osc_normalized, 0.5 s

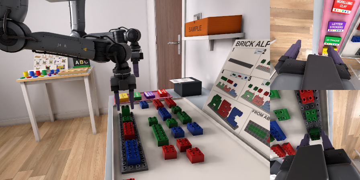R 267 -191 814, 0 0 -100, -99 -11 0, 44. L 319 141 881, 0 0 -100, 0 -100 0, 94. Base. Camera 323 -821 1062, -2 96 -28, 100 0 -7

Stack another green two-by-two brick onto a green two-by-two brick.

[0.191, -0.132, 0.260, -0.001, -0.004, -0.026, 0.06, 0.000, 0.000, 0.000, 0.000, 0.000, 0.000, -1.00, 0.000, 0.000, 0.000]
